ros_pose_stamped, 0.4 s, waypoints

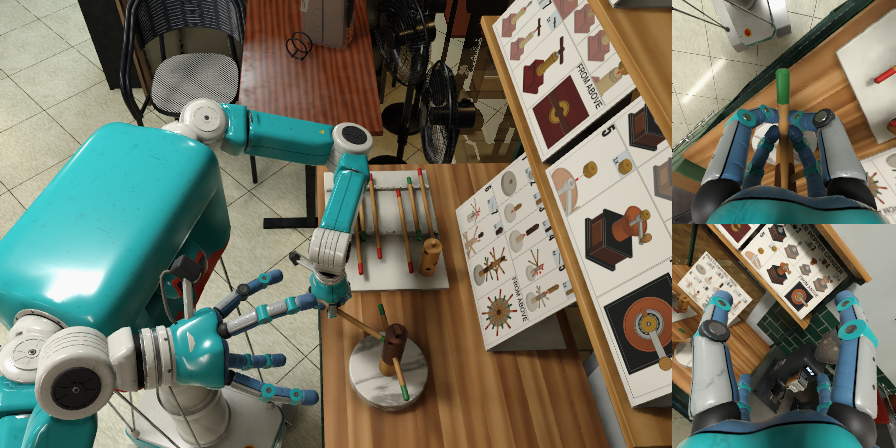R 421 -203 1489, 78 58 -24, 58 -81 -8, 126, tips 0 -73 123, 72 0 123, 0 72 123, -72 0 123. L 369 117 987, 0 1 -100, -47 88 1, 13, tips 0 13 122, 14 0 122, 0 -14 122, -13 0 122. Base. Camera 543 -461 2054, -17 59 -79, 95 31 2
right_pose: {position: {x: 0.4214, y: -0.2033, z: 1.4893}, orientation: {x: -0.756, y: -0.216, z: -0.579, w: 0.217}}
right_gripper: {position: 0.1261}
right_thumb: {thumb_x: 0.0000, thumb_y: -0.0726, thumb_z: 0.1232}
right_index: {index_x: 0.0724, index_y: 0.0000, index_z: 0.1233}
right_middle: {middle_x: 0.0000, middle_y: 0.0724, middle_z: 0.1233}
right_ring: {ring_x: -0.0724, ring_y: 0.0000, ring_z: 0.1233}
left_pose: {position: {x: 0.3691, y: 0.1166, z: 0.9867}, orientation: {x: -0.243, y: 0.970, z: 0.003, w: 0.002}}
left_gripper: {position: 0.0129}
left_thumb: {thumb_x: 0.0000, thumb_y: 0.0127, thumb_z: 0.1220}
left_index: {index_x: 0.0140, index_y: 0.0000, index_z: 0.1219}
left_middle: {middle_x: 0.0000, middle_y: -0.0136, middle_z: 0.1222}
left_ring: {ring_x: -0.0131, ring_y: 0.0000, ring_z: 0.1223}
base: {forward: 0.0000, left: 0.0000, turn_left: 0.000}

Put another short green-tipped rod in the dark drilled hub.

right_pose: {position: {x: 0.4215, y: -0.2034, z: 1.4893}, orientation: {x: -0.756, y: -0.216, z: -0.579, w: 0.217}}
left_pose: {position: {x: 0.3942, y: 0.1095, z: 0.9871}, orientation: {x: -0.243, y: 0.970, z: 0.004, w: 0.001}}
left_gripper: {position: 0.0000}
left_thumb: {thumb_x: 0.0000, thumb_y: -0.0016, thumb_z: 0.1143}
left_index: {index_x: -0.0059, index_y: 0.0010, index_z: 0.1099}
left_middle: {middle_x: 0.0010, middle_y: 0.0064, middle_z: 0.1101}
left_ring: {ring_x: 0.0069, ring_y: 0.0000, ring_z: 0.1093}
base: {forward: 0.0001, left: 0.0001, turn_left: 0.000}
